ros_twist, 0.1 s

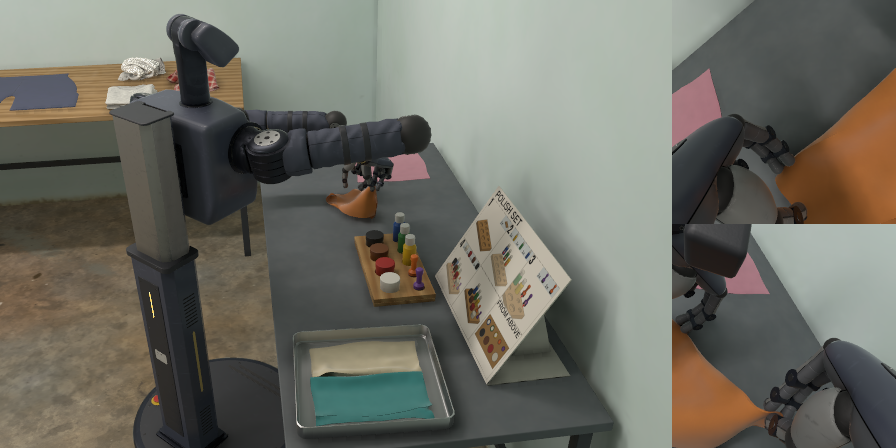R 525 -207 122, 8 -2 -100, 99 -14 9, 0, tips 17 33 124, 24 45 124, 6 43 124, -10 43 56, -22 42 51. L 608 -61 45, -21 13 -97, -75 62 24, 36, tips 15 -21 124, 23 -72 125, 7 -72 125, -10 -40 66, -21 -39 60. Base. Camera -996 -1266 1070, 68 54 -50, 62 -79 -1

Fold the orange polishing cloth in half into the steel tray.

right_twist: {linear: {x: 0.000, y: 0.000, z: 0.000}, angular: {x: 0.00, y: 0.00, z: 0.00}}
right_gripper: {position: 0.000}
right_thumb: {thumb_x: 0.000, thumb_y: 0.000, thumb_z: 0.000}
right_index: {index_x: 0.000, index_y: 0.000, index_z: 0.000}
right_middle: {middle_x: 0.000, middle_y: 0.000, middle_z: 0.000}
right_ring: {ring_x: 0.000, ring_y: 0.000, ring_z: 0.000}
right_little: {little_x: 0.000, little_y: 0.000, little_z: 0.000}
left_twist: {linear: {x: 0.022, y: -0.027, z: -0.012}, angular: {x: -0.01, y: -0.08, z: 0.26}}
left_gripper: {position: 0.036}
left_thumb: {thumb_x: 0.000, thumb_y: 0.000, thumb_z: 0.000}
left_index: {index_x: 0.000, index_y: 0.000, index_z: 0.000}
left_middle: {middle_x: 0.000, middle_y: 0.000, middle_z: 0.000}
left_ring: {ring_x: 0.000, ring_y: 0.000, ring_z: 0.000}
left_little: {little_x: 0.000, little_y: 0.000, little_z: 0.000}
cmd_vel: {linear: {x: 0.000, y: 0.000}, angular: {z: 0.00}}
